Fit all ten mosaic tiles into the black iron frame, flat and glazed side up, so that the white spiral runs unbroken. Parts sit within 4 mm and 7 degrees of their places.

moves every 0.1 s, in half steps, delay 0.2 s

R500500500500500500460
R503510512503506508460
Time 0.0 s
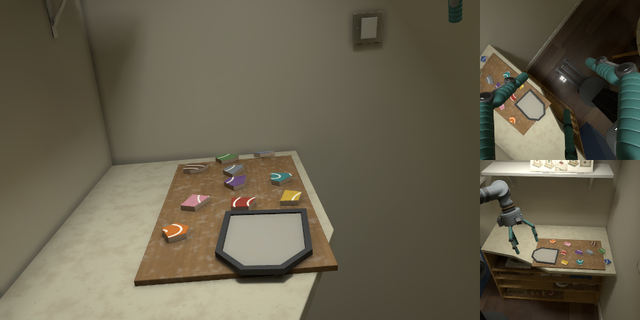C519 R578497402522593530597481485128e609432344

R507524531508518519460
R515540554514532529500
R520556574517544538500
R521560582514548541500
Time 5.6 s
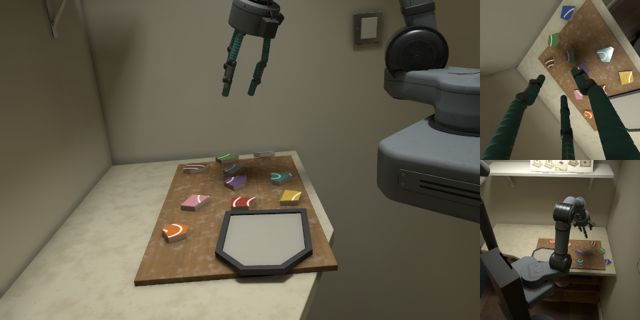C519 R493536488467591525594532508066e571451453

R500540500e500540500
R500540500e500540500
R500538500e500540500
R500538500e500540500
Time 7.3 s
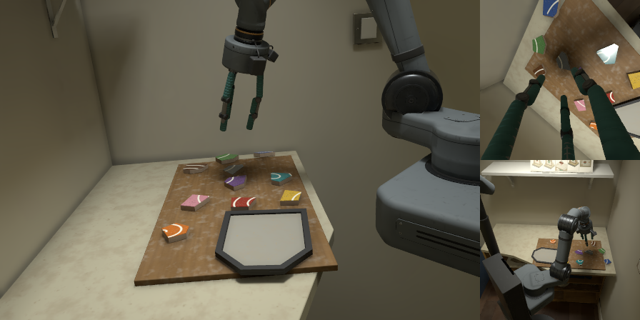C519 R488560496480597516596523484066e552474463

R491562513482530480500
R497542506485518483500
R500520502493508489500
hold
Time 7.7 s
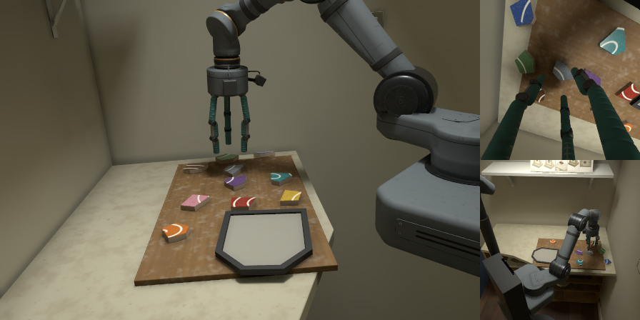C519 R485576501497600502590504457066e535485472

hold
R500500498
hold
R500512500
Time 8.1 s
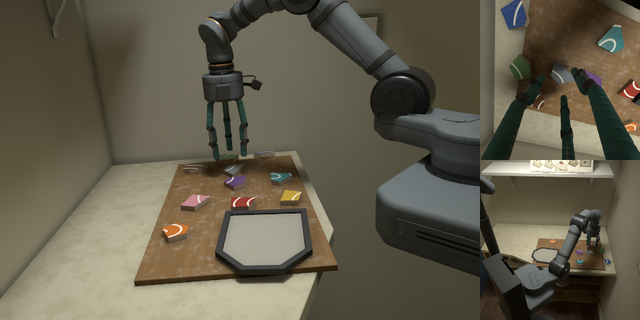C519 R486577501500600500589500455066e534486472

R500530500
R500544500500500500495
R500548502
R500540500500500500492
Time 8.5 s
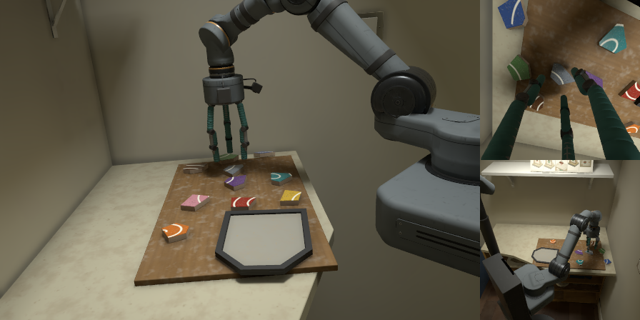C519 R485581501500600500589500455066e533488473

R500526500
R500512500500500500485
R500502500
R500498500
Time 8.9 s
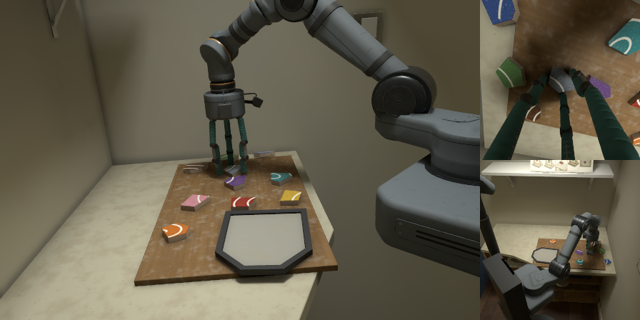C519 R485589501500600500589500455056e531490474

hold
hold
hold
R500498500500500500492
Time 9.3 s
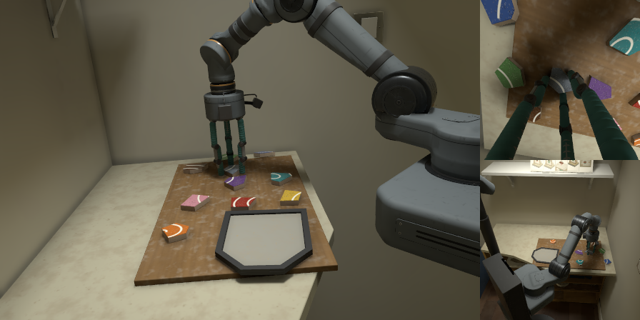C519 R485589501500600500589500455048e532490474

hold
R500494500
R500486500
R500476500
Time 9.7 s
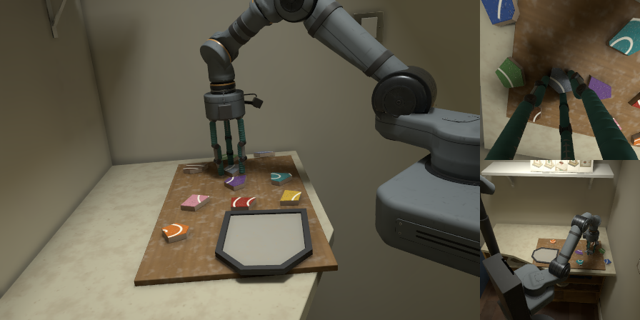C519 R485589501500600500589500455047e532490474

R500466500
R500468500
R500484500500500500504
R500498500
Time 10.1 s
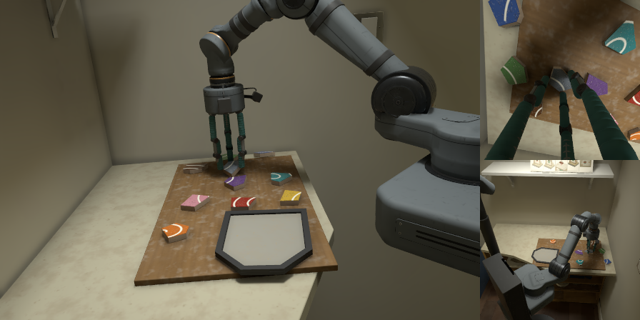C519 R485583501500600500589500455048e533488473

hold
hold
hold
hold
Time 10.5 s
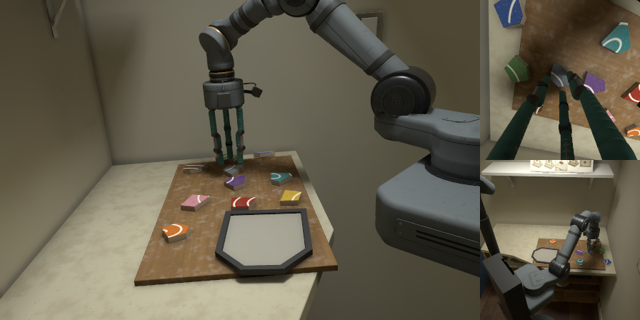C519 R485582501500600500589500455042e533488473

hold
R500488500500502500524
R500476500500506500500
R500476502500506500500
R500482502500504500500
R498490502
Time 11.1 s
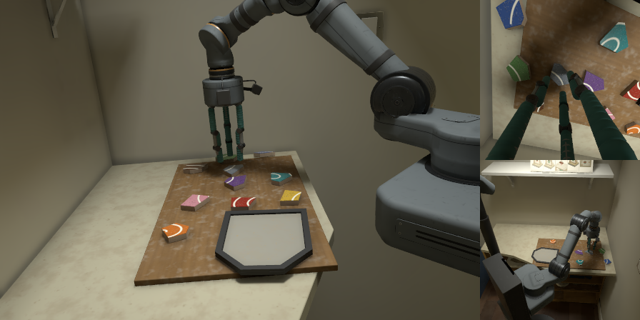C519 R486578501500600500588500452050e534487473

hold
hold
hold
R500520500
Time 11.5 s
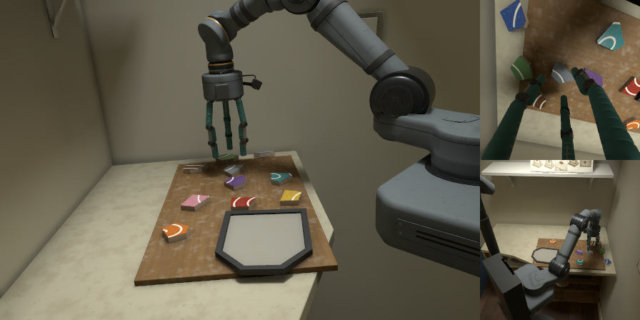C519 R485577502500600500587500451066e534486472

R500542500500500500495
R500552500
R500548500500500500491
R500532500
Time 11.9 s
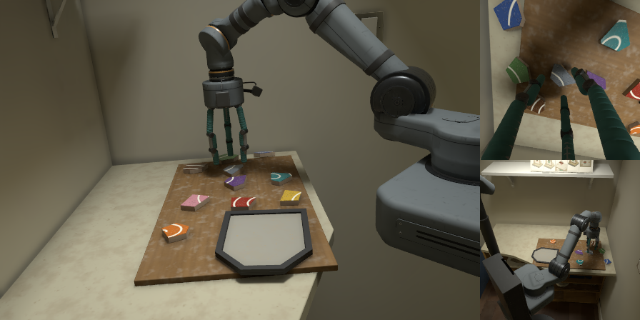C519 R485584502500600500587500451062e532489474

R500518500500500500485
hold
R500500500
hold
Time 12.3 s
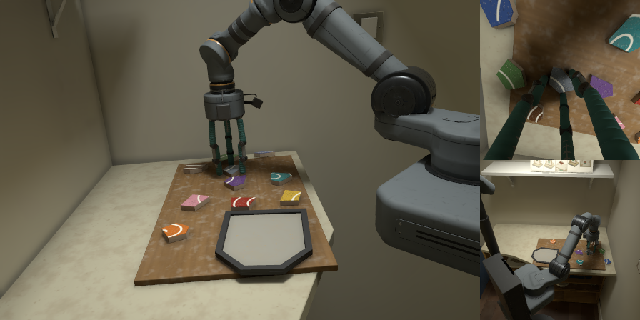C519 R485589502501600500587499451048e531490475

R500498500
R500498500500500500491
hold
hold
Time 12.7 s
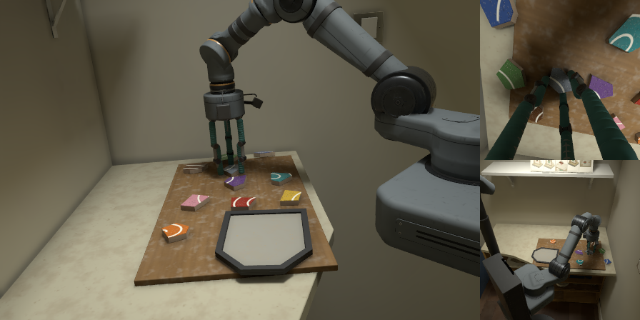C519 R485589502500600500587500451047e531490475

hold
R500490500
R500480500
R500470500
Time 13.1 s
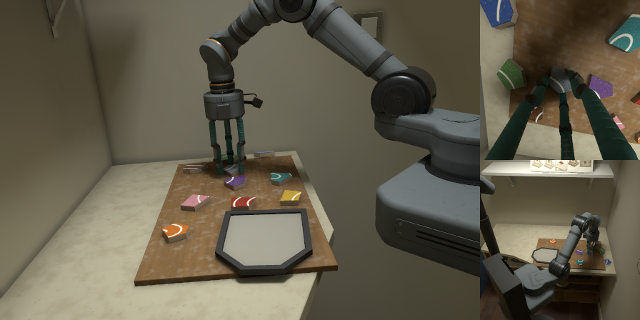C519 R485588502500600500587500451047e531490474

R500464500
R500476500
hold
R500500500
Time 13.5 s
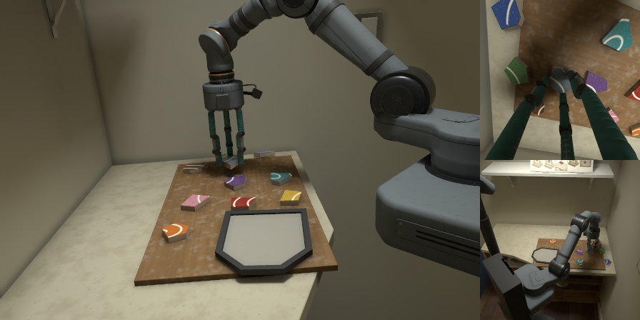C519 R485582502500600500587500451047e533488473

hold
R500496496502500502500
R503488484507502509500
R507476464513504517500
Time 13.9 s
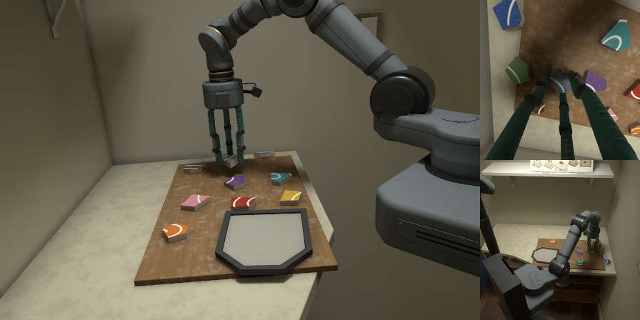C519 R485581501500600500587500451047e533487473

R513468437518506528500
R519466415519508532500
R523470398516508529500
R526476386508508523500
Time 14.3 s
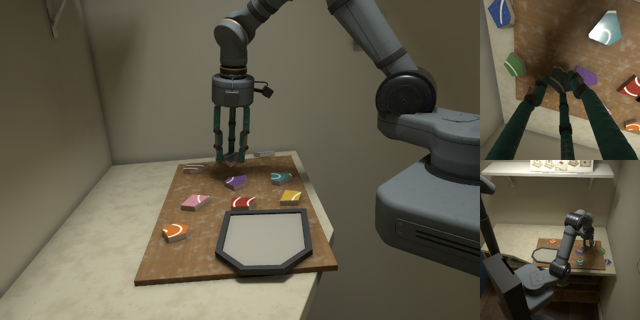C519 R488575489481597514583523449047e549475460

R526484380499508512500
R528490380490508501500
R530496380485508491500
R533500378481508484500
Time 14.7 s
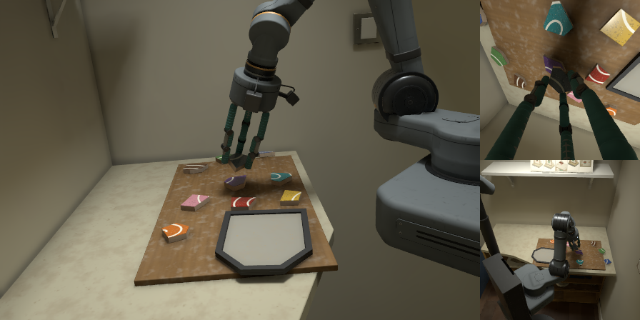C519 R493571464470594517576534445047e564468447

R533502376482508480500
R533502376482508476500
R531506376484510477500
R531510376488510477500
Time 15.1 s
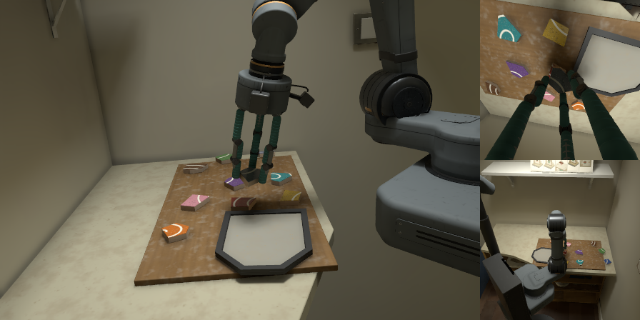C519 R500571437483598507576518438047e563468441

R531516376492508479500
R530520380493508483500
R527526398495508490500
R521528420497508494500
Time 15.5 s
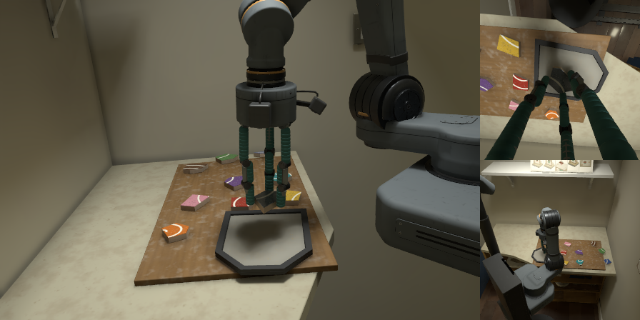C519 R507574411497600502573503432047e554468432

R515526445496506496500
R509522467
R503512486498502500500
hold
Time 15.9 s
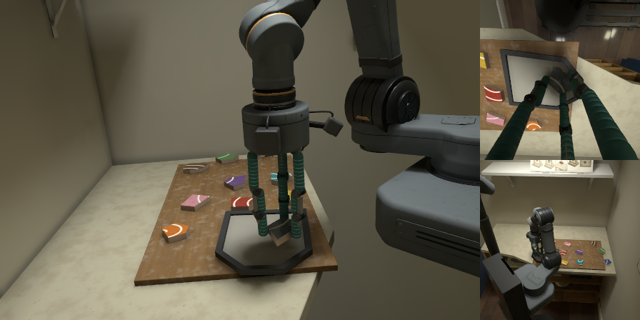C519 R511580398500600500571500429047e548469424

R500500500
hold
hold
R500504500
R500508502
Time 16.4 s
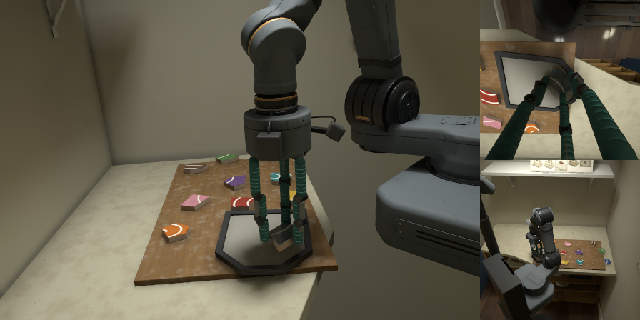C519 R511580398500600500570500429047e548469424

R502512502
R502512502
R500510502
R500508502
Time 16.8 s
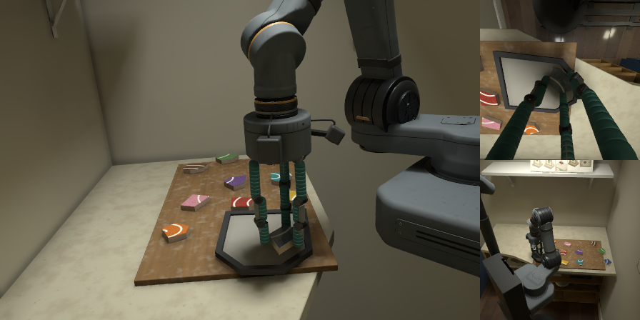C519 R511582398500600500570500429047e547469423

R500508500
R500508500
R500508500
R500508500
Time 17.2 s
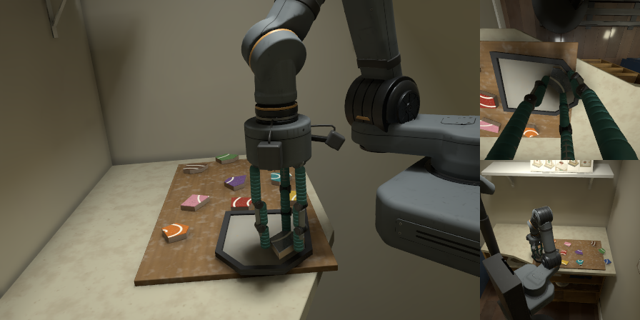C519 R511584398500600500570500429047e546470423

R500510500
R500510500498500500510
R500506500498500500506
R500500500500500500500
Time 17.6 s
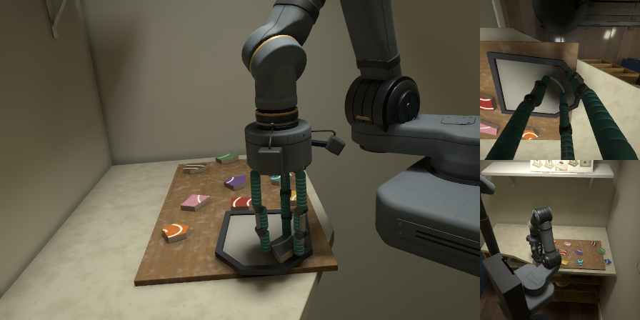C519 R511586398500600500570500429047e545470422

hold
hold
hold
hold
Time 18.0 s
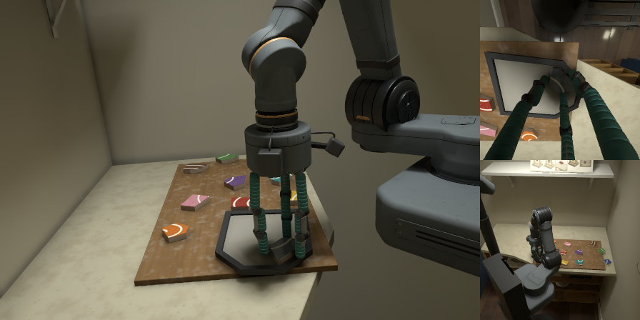C519 R511587398500600499570500429053e544470422

hold
R500484500
R497466506500502500524
R492454527500506500500
R485452557502512502500
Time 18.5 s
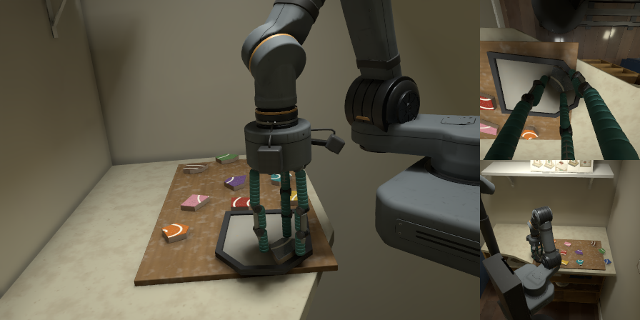C519 R510583398500600499570500429054e547469424

R477456584502520504500
R471464604503526508500
R468474614505528514500
R466480617506528521500
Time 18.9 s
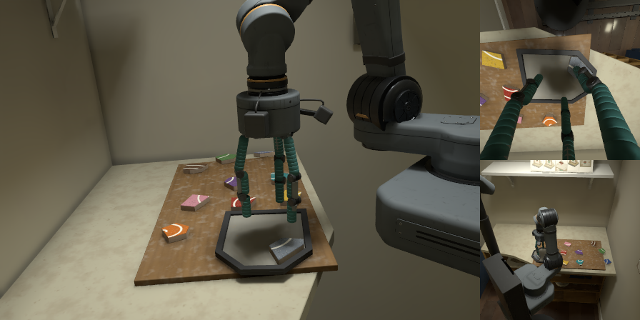C519 R506573415496600500559503420077e555468434

R466488619508528525500
R466494619510528525500
R466500619510528523500
R466504617507528517500
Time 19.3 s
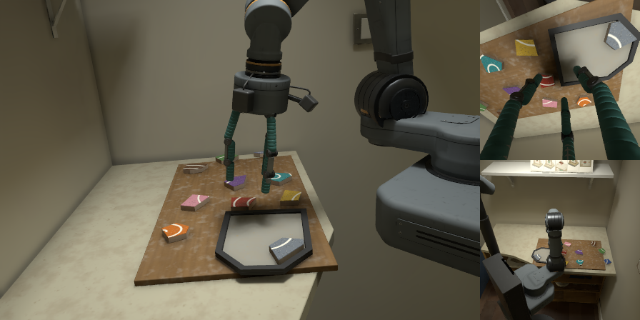C519 R498570441481598507540514409077e563468441

R468512618501528506500
R470520614496526498500
R474526596491524487500
R482530575486522477500
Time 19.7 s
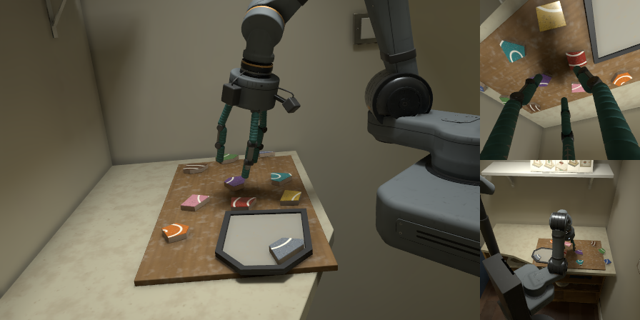C519 R492573466478597512520516403077e557469449

R488530549482516472500
R494526526484510475500
R499516510491504485500
hold
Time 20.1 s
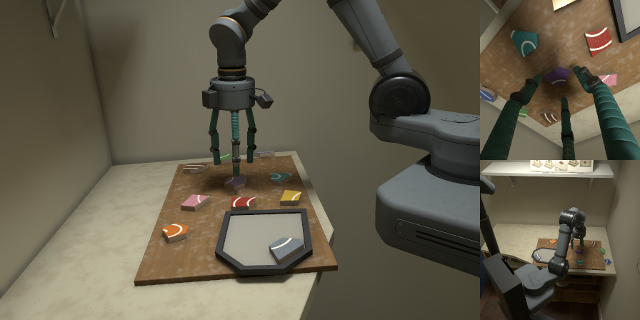C519 R489579478498600501509501400077e539477459

hold
hold
R498516502
R500532502500500500495
